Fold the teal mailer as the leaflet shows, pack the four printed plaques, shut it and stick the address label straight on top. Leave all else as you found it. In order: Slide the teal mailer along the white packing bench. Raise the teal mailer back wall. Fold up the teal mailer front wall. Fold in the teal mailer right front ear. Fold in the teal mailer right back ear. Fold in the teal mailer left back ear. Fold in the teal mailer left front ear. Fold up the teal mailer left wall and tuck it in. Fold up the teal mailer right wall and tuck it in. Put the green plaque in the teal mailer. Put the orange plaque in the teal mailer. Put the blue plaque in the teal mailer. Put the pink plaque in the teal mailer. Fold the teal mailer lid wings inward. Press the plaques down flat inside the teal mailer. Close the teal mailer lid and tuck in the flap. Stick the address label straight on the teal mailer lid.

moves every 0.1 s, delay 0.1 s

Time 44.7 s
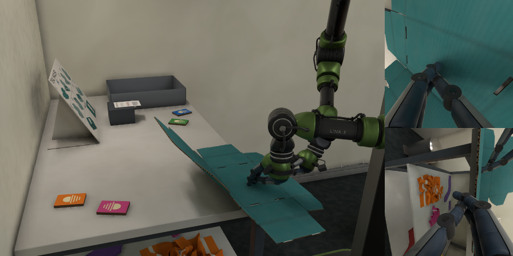C523 R575658514419538455467407481000t500528640i512515651m488524656e639567599 L548644479469583546545555430000t500472640i512477656m488477655e641581448

R491459491m500494500 Lt500496497i500514497m500506500
R487457491500500499500m500494499 Lm500507500
R479461489501500498500m500496499 Li500515497m500508500
R471467488502500497500t500505496i500500501m500496498 Lt500495496i500516497m500509499
R465476486503500495500t500506495m500497499 Li500518497m500510498
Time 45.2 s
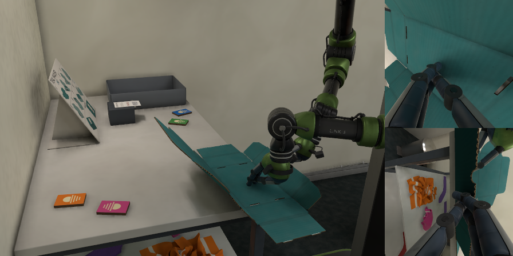C523 R569642511420540455465408481000t500526641i512514651m488520656e650566596 L548644479469583546545555430000t500473640i512478656m488478656e641581448

R463485486504499494500i500500501m500497499 Lt500494496i500519497m500513497
R466494486505499492500i500499501m500497499 Li500520497
R472500489505499491500t500508495i500499501m500495499 Li500523495m500515497
R480503492504500493500m500496499 Lt500495496i500523496m500516497
R487503495t500507495m500496499 Lt500496497i500525496m500517497
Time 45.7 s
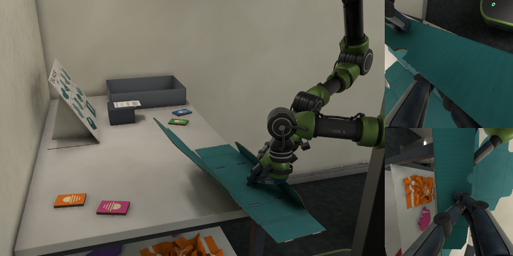C523 R556637506425550457456414475000t500527640i512516653m488518654e652572580 L547644479469583546545555430000t500474640i512478657m488479656e640581448

R493504497502500498500t500506495 Lt500493495m500516498
Rm500494499 Lt500489492i500522496m500517498
Ri500498499m500493500 Lt500486490i500526494m500519497
Rt500507495m500492500 Lt500484488i500527490m500518497
Rt500508495m500491500 Lt500483487i500528490m500519496
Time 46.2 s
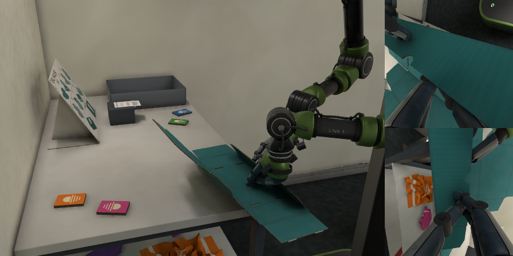C523 R555638506425552458455415474000t500527640i512516652m488519654e651573579 L547644479470583547544555430000t500476642i512478658m488480657e640581448

Rm500490499 Lt500482486i500529489m500521496
R501501499499499499500t500506495m500489498 Lt500481485i500533487m500522495
R509498502498497501500t500506496m500488500 Lt500480483i500530489m500524495
R520497503498497503500t500506495i500499499m500487497 L505511500t500479482i500529490m500526494
R531500503498498504500t500508494i500499500m500495498 L505508500t500482485i500528490
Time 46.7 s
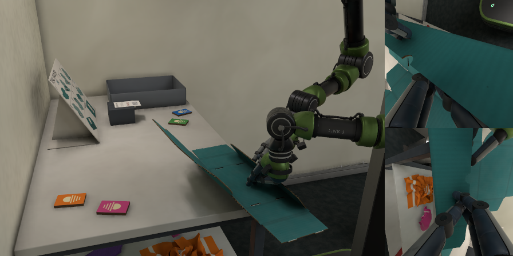C523 R556637506426551457456414475000t500526641i512515652m488520657e653571582 L547644479470583547545556430000t500473640i512481655m488479657e640581448

R537506500498501503500t500508494m500497497 L500502500497501497500t500492494i500513495m500528491
R538512496498503502500m500497497 L492493500497504497500t500494496i500508496m500528490
R534516494499503501500m500496498 L477490500497508497500t500494496i500505497
R527517493 L460491500497511498500m500521492
R518513495500501500500 L458498500497511498500t500493495i500503500m500506497
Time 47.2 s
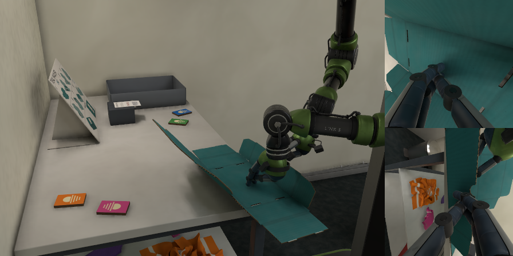C523 R571641505423547457459412477000t500528639i512516652m488520654e640568598 L543642479474585546542553426000t500475641i512484653m488486655e632580450

R510508497i500498499m500496500 L469507500498508499500m500502498
L484513499499505499500t500495496m500502498
Rm500495501 L495515499t500494495i500505500m500503498
Rm500495501 L500513499
Rm500495500 Lt500494495
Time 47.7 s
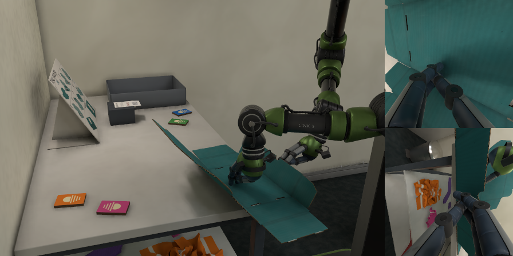C523 R575643504422547458459412478000t500528639i512516652m488522655e635568599 L533644479479586547535551422000t500472639i512480654m488481653e622577451

Rm500495499 Lt500495496i500508499m500505499
Lt500493495i500510498m500505500
Lt500495496i500511498
Rm500495499 L501512501497499499500i500512497
Ri500498499m500495498 Lt500494495i500509498m500506500
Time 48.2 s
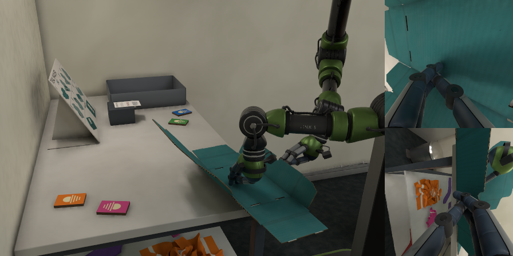C523 R575643504422547458459412478000t500528639i512516652m488522655e636568599 L533644479479585548535552422000t500472639i512479655m488480654e622577451

Rt500505496 Lt500495496i500508498m500507499
Lt500494496i500507498m500508499
Rt500506496 Lm500510498
R498501500m500495500 Lt500492494i500507498m500511498
R497501500 Lt500494495m500512498
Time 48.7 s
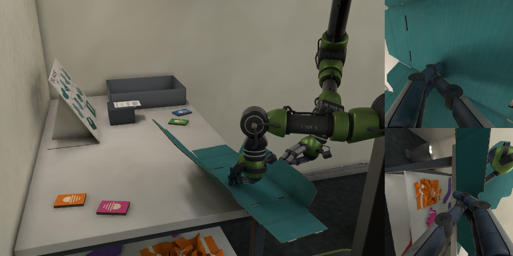C523 R575643504422547458459412478000t500528639i512516651m488521654e636568599 L533644479478585548534552422000t500472639i512479654m488480654e623578451

Rt500505496m500495500 Lt500495496i500507498m500513497
Rm500495500 Lt500494495m500516496
Lm500519495
Rm500495499 Lt500494496i500506499m500522494
Li500506500m500523494
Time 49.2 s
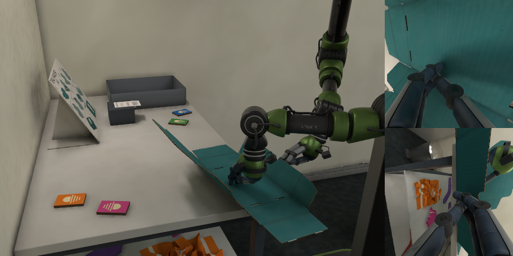C523 R574643504422547458459412478000t500528639i512516651m488522655e636568599 L533644479478585548534553422000t500472639i512480653m488481653e623578451

R498499498
R493495496500500501500m500495498 L501512500
R487490493499500502500 Lt500494495
R480486490498500503500 Li500506499m500522493
R474485487
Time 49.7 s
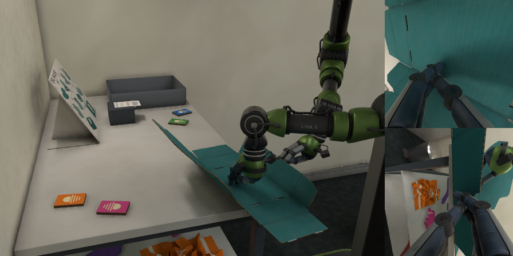C523 R571640502422545457461411479000t500528639i512516651m488521654e638569597 L533644479478585548534553422000t500472639i512480654m488481654e623578451

R469488486500500500500m500496500 Lt500494496
R466492485502500496500t500506496m500496500 Li500506498m500522493
R468496486504500493500t500506496m500496501
R473499488505500492500t500505496m500497500 Lt500495496
R482501492 Li500506499
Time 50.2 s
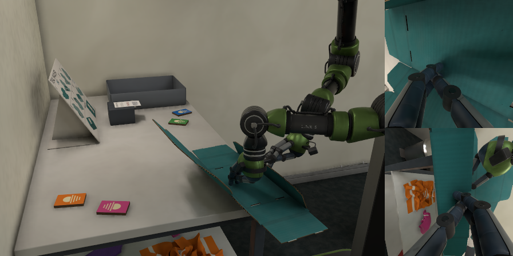C523 R559637497424550458456413476000t500527640i512516651m488520655e643574583 L532644479478585548534553422000t500472639i512481653m488482653e623577451

R490502496502500496500 Li500506500
hold
R498502499t500507496i500499499m500496499 Lt500494496i500506500
Li500507500
Rt500505496 Lt500494496i500508499
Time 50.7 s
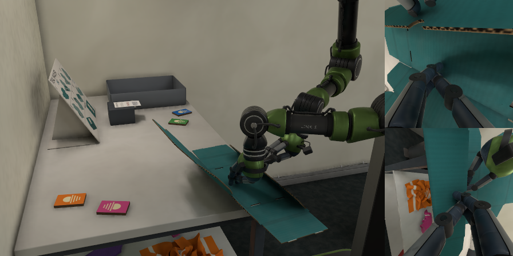C523 R557637496426553459454415475000t500528639i512516651m488520654e642575580 L532644479478585548534553422000t500472640i512480654m488481653e622577451

R497503499501500499500m500496499 Li500509499
R495503498502500497500 Li500511498
R494504497502500495500t500505497 Lt500495496i500512498
R493505497503500494500t500506496i500499501 Li500513497
R493506497503500494500m500496500 Lt500495496i500514497m500522493
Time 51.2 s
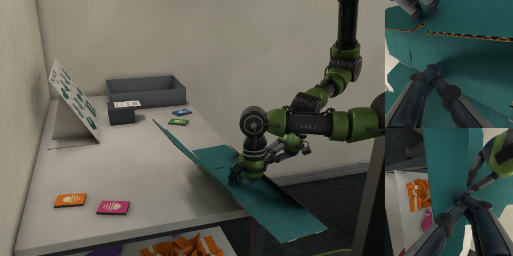C523 R556638496428556460450417473000t500528639i512516651m488520654e641576578 L532644479478585548534553422000t500473640i512481654m488482653e622577451

R492507496503500494500t500504497m500495501 Lt500494495i500515496
R491508496503500494500i500498500m500494501 Li500517495
R498501500500500501500m500492501 L498501499500500500500t500494496i500519494
R499500500499500502500t500505496m500491500 Lt500493495i500522493
Lt500493495i500512497m500516494
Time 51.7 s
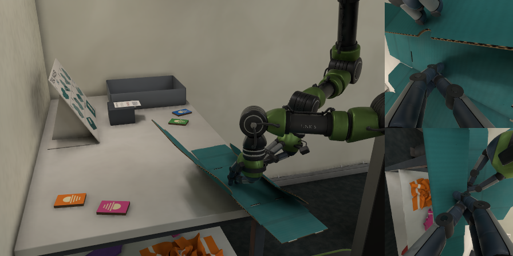C523 R555638496428558462449419472000t500527640i512515651m488521656e641576577 L532644479477584549534553423000t500474640i512484653m488485653e622578451

Rt500506496m500489498 Lt500493495i500505498m500505497
Ri500499501m500489497 L503502500499500499500i500503498m500502498
Lm500501498
Rt500505497i500499501m500494498 Lt500495496i500505498
Rm500496498 Li500505499
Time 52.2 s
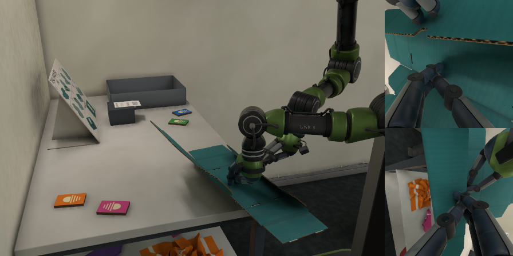C523 R555637495428558461449418473000t500527640i512516653m488520655e641576577 L532644479478585548534553422000t500471639i512481653m488482651e622577451

R502503500t500504497m500496498 L501501500i500505499m500503499
R502502502500499500500 L501502500t500495497m500503500
R504501505499498501500t500505497m500495499 L501504500
R509500514498495503500t500505496i500498499m500495500 L501506500t500496497m500503501
R516499524496492505500 L501509500
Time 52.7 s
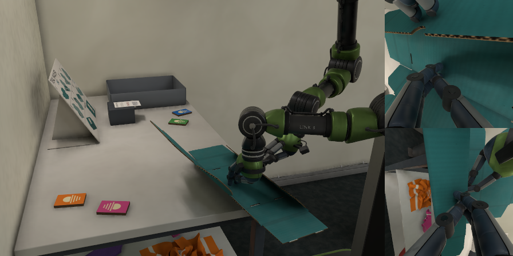C523 R556637497428556459451417472000t500527640i512517653m488521654e643575578 L532644479478585548534553422000t500471639i512480653m488482652e622577451

R526502531497491505500m500495501 Lt500497497
R533506531498491504500m500495501 L501510501t500496497m500505500
R529508525500490502500t500507496m500496500 Li500506499m500506499
R520507517502487500500 Li500506500m500507499
R511506511504485499500t500506496i500499499m500496499 Lm500508499
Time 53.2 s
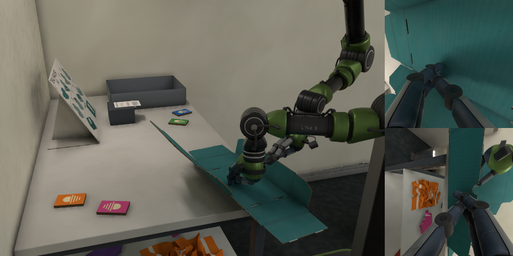C523 R567639508433552447460415467000t500527640i512516652m488521656e657567586 L532644479477584549533554423000t500471639i512480653m488481652e623577451

R506505509505484499500m500496499 Lm500509499
R502504509506482498500t500505496m500496498 Li500508500m500510498
R499502508507479498500 Li500509499m500513497
R496501508508476498500t500505496m500495498 Li500510499m500516496
R495500507508475498500m500495499 Li500511498m500507498
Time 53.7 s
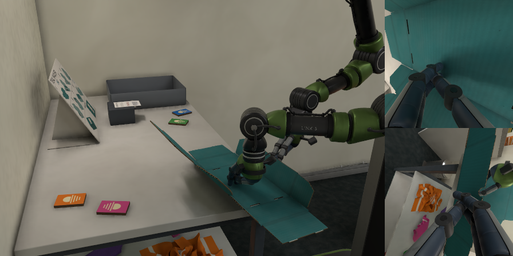C523 R569640511451559436470419449000t500528639i512516651m488521655e665568574 L532644479477584550533555423000t500472639i512481654m488482653e622577451

R494500509511468497500t500506496m500495500 Li500511498m500504498
R492499510513460496500 Li500512497m500503498
R491499512515454495500t500505496m500495501 Li500514497m500503499
R491499513516452495500m500495500 Li500517496m500503500
R489500516515454495500i500498499m500495499 Li500521495
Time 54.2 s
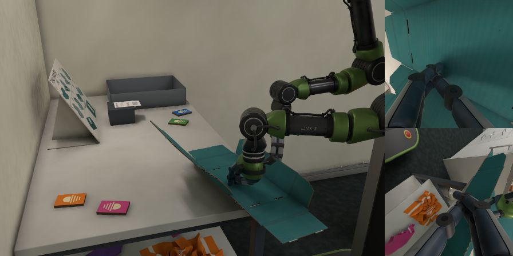C523 R567640515494573432503432427000t500527640i512516651m488522656e654575560 L532644479478584550534555423000t500472639i512481654m488482652e622577451

R487501521513457496500i500499500m500496499 Li500524493m500503501
R481503532507467496500t500507495i500499500m500496499
R475505544500478496500i500499501m500496499 Lm500503500
R468507552495489495500m500496498
R464508553493495495500t500506496 Lm500503499
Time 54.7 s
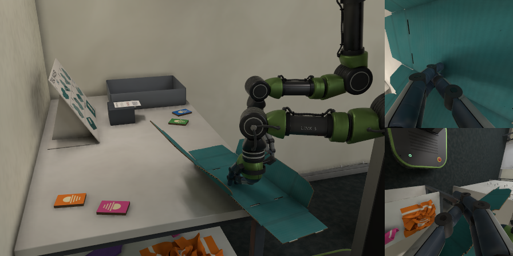C523 R560642530527577442532436430000t500527640i512516652m488521655e636581553 L532644479478584550533555423000t500472640i512482654m488482653e622577451

R458504541494499497500t500505496m500496499
R453498525496501498500i500498499m500496500
R451492505498502499500
R452488488t500506496m500495501 Li500523493m500503499
R460489471t500507495
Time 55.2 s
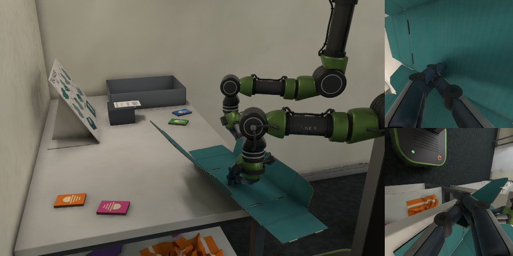C523 R540641540530572437529430435000t500527640i512516652m488521655e614582553 L531644479478584550533555423000t500472639i512482653m488482653e622577451

R469492459t500506496m500496500
R485498452
R499503450m500496499 Lm500503500
R513507456m500496499
R520508464t500506495m500496498 Lm500503501
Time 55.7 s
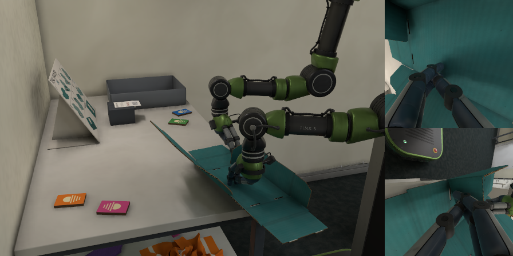C523 R534640521529572437529431434000t500527640i512515651m488521656e609581551 L531644479478584550533555423000t500472640i512482653m488482653e622577451

R519507476 Li500523492m500503500
R514505487
R504501498m500496499
R496497507t500507495m500496500
R487492520
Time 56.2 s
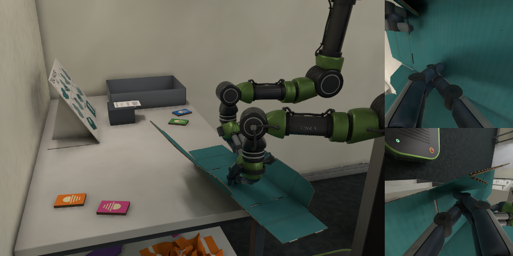C523 R539641516529572437529431434000t500527639i512516652m488521655e613582551 L531644479477584550533555423000t500472640i512482653m488482653e622577451

R480488533m500495501 Lm500503499
R475489543500501500500t500506496m500495500
R471493548501503500500t500505496m500495499
R464499545503506501500m500496499
R456505538504509501500m500496499 Lm500503499
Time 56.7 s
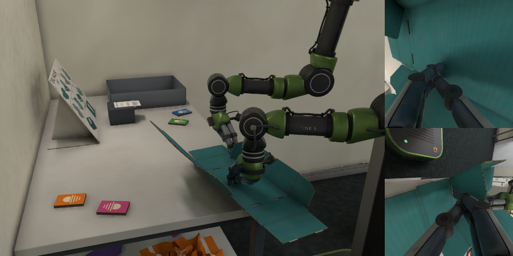C523 R528638533527572436527431433000t500527640i512516652m488521655e604581553 L531644479478584550533555423000t500472639i512482653m488482653e622577451

R457513525505511502500t500506496m500496499
R464520513505511502500t500507495m500496498
R478523504504508501500t500506496m500496498
R489521501503505501500t500505496i500498499 Lm500503500
R496515501i500498499m500496499 L502510500
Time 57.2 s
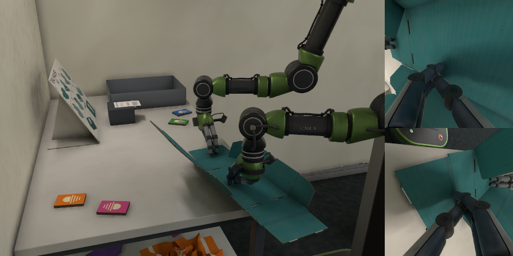C523 R514645539518576437519435427000t500528639i512517652m488521654e593578554 L531644479478584550533555423000t500472639i512482653m488482652e622577451

R500511502501502501500m500495500 L502510501497500499500m500503501
R505510505501503501500t500504497i500494500 L503510505497502499500
R510509510501504500500t500505497i500492500m500493499 L503510510498504499500m500503500
R517508517502506500500i500493500 L505511517498506498500
R524508523502507499500t500503498i500493500m500490498 L507511522498508498500m500503499
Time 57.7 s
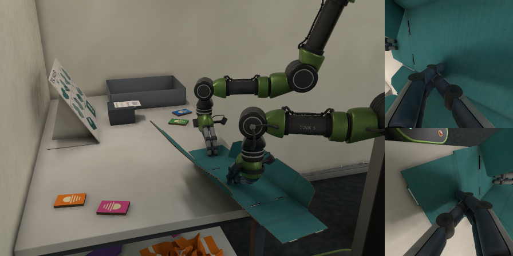C523 R515646542514576436516434426000t500530638i512523653m488525655e595579555 L531644481479583551531555422000t500473640i512484651m488482654e622577451

R528508527502508500500t500501499i500492499m500488498 L508511525497508499500
R529508528502508500500t500502498i500490499m500486497 L509511526497509499500m500503499
R526508525502507500500i500489498m500484497 L508511525497508499500
R522508521502506499500t500503498i500487498m500482497 L506511522497507499500t500495496m500503499
R516508514t500504497i500485497m500481496 L505511515
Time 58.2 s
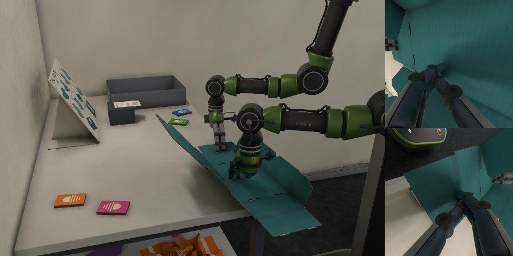C523 R525646552506575435507434425000t500529638i512523654m488524655e605581556 L533644490485584552522555419000t500473640i512486651m488482653e620576454

R511508508t500504497i500484497m500480495
R507508504i500483496m500478495 L504512506498501499500t500494496
Ri500481495m500476494 Lt500493496m500503499
Ri500478494m500475493 Lt500494496
Rt500504497i500475493m500475493 L504511504t500495496
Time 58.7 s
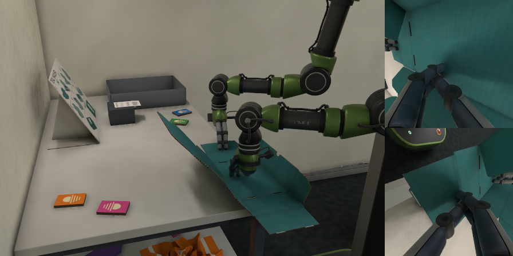C523 R526646554505575434506434425000t500529638i512522654m488523655e607581556 L533644491487584553520555419000t500473640i512486650m488483653e620576455

R505505503i500475493
R503497502
R496491501m500476493 Lm500503500
R482487497501497500500i500480494m500487496 Lt500494496
R464487492499496500500i500495498m500496498 Lm500503501
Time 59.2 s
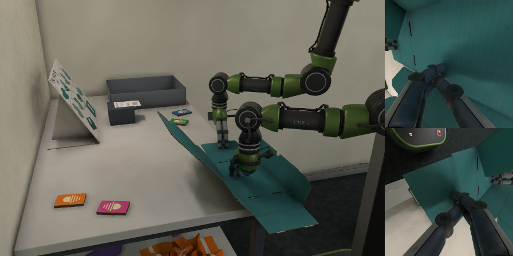C523 R525643554506576435506435424000t500526641i512513652m488516653e605581556 L533644492487584553520555419000t500473640i512487650m488483653e620576455

R448492487497494500500i500500498m500499498
R438498484497494499500i500500498m500498499 Lm500503500
R435502481497493499500m500497500 Lt500494496
R443503476497494500500i500498499 Lt500495496m500503499
R461506467m500496500 Lt500494495
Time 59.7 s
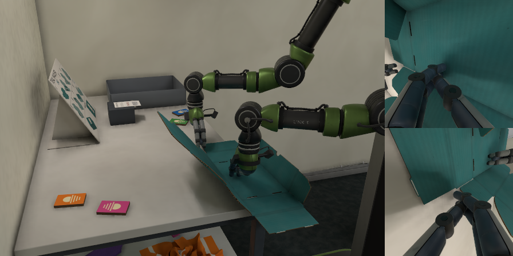C523 R500642547513573433512431428000t500528639i512517651m488520653e578572559 L533644492487584553520555419000t500473640i512487650m488482654e620576455

R485506463498500501500m500496501
R509503466499505500500 Lm500503499
R527496478500507500500
R539487493500506500500 Lt500492495
R545482502m500495499 Lt500493496m500503499
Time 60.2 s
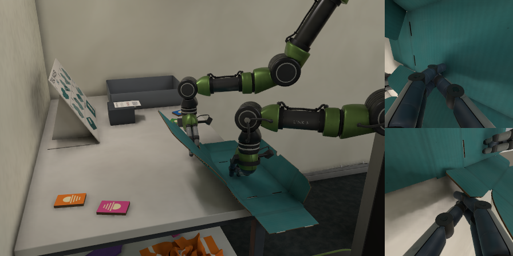C523 R502642535510572432509431428000t500528639i512517651m488521655e583575555 L533644492487584553520555419000t500473640i512487650m488482653e620576455

R549482500
R548487490 Lt500495496
R543493476m500496498 Lm500503499
R535499466 Lt500494495
R524506460m500496498 Lt500494496
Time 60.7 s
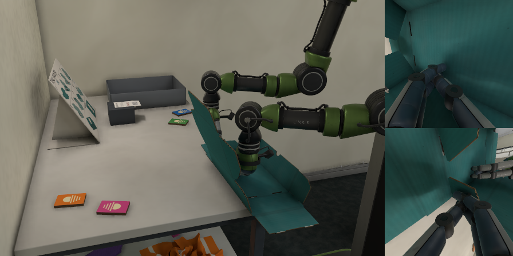C523 R521637529509572431508431428000t500528639i512517651m488520654e604581553 L533644492487584553520555419000t500473640i512487650m488482653e620576455

R514510461m500496499 Lt500493495
R505510468 Lt500494496m500503500
R500507480m500496500
R498503492m500496501
R497498505 Lm500503499
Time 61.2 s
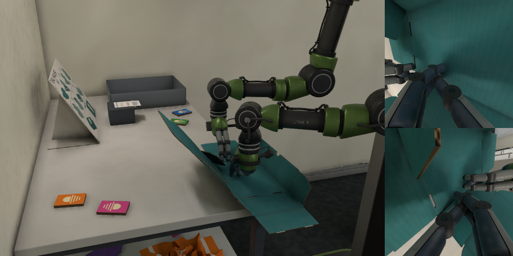C523 R524640517509572431508431428000t500528639i512517651m488520654e606581551 L533644492487584553520555419000t500473640i512487650m488482653e620576455

R495492519 Lt500494495
R492487533500501500500m500495499
R488487544 Lt500495496
R489489550502502500500 Lt500494496
R500489553504504500500 Lt500493495m500503499
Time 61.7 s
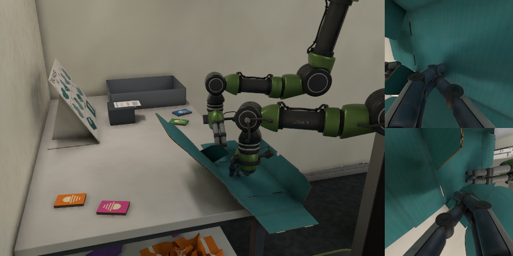C523 R521636531508572431507431428000t500528639i512517651m488521654e603580553 L533644492487584553520555419000t500473640i512487650m488482653e620576455

R513484548509507501500m500496499
R525473536515509501500m500496498 Lt500494496
R529463520520510501500
R526458506522510500500
R519462498520508500500m500496499 Lt500494495m500503500
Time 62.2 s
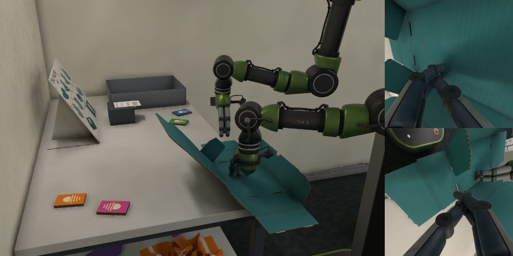C523 R529624545499585448498448415000t500528639i512517651m488520653e614582553 L533644492487584553520555419000t500473640i512487650m488483653e620576455

R510475496m500496500
hold
Rm500496501 Lm500503499
Lt500492495
Rm500495500
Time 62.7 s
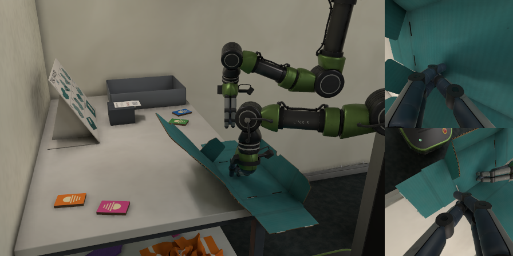C523 R531618544498590457495457410000t500528639i512517651m488521655e615582552 L533644492487584553520555419000t500473640i512487650m488483653e620576455

Rm500495499 Lt500493495
Lt500494495
R501500501 Lm500503499
R502500501501500500500m500496498
Lt500493495
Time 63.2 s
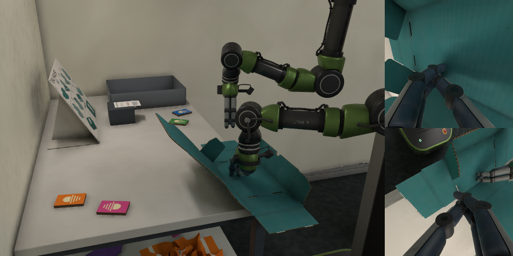C523 R532618544498590458495457410000t500528639i512517651m488521654e615582552 L533644492487584553520555419000t500473639i512487650m488483653e620576455

hold
Rm500496499 Lm500503500
Rm500496500 Lt500494496m500503501
Lm500503501
Rm500496501
L504504501t500494496
